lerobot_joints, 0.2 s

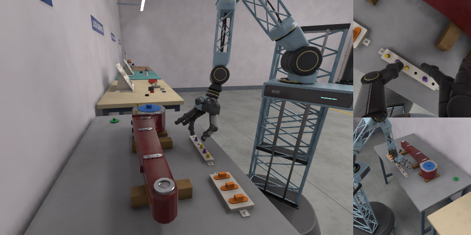R joints 58 38 25 137 18 -14 38, 512 -275 91, 38 -9 -92, -13 -99 4, 43, tips 0 -34 175, 30 123 159, 0 32 178, -30 125 157. Torso joints 572. Camera 1149 125 441, -72 -60 -34, -64 76 1
{"j1.pos": 58.0, "j2.pos": 37.8, "j3.pos": 24.6, "j4.pos": 137.2, "j5.pos": 17.8, "j6.pos": -13.9, "j7.pos": 37.9, "grip.pos": 28, "thumb_x.pos": 0.0, "thumb_y.pos": -34.2, "thumb_z.pos": 175.5, "index_x.pos": 30.3, "index_y.pos": 122.7, "index_z.pos": 158.9, "middle_x.pos": 0.0, "middle_y.pos": 32.3, "middle_z.pos": 177.9, "ring_x.pos": -30.3, "ring_y.pos": 124.9, "ring_z.pos": 156.8, "t1.pos": 571.6}

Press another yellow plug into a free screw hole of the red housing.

{"j1.pos": 58.2, "j2.pos": 39.4, "j3.pos": 25.1, "j4.pos": 138.5, "j5.pos": 14.6, "j6.pos": -16.1, "j7.pos": 39.6, "grip.pos": 28, "thumb_x.pos": 0.0, "thumb_y.pos": -33.9, "thumb_z.pos": 175.5, "index_x.pos": 30.3, "index_y.pos": 124.8, "index_z.pos": 156.8, "middle_x.pos": 0.0, "middle_y.pos": 32.9, "middle_z.pos": 177.8, "ring_x.pos": -30.3, "ring_y.pos": 125.2, "ring_z.pos": 157.0, "t1.pos": 572.5}
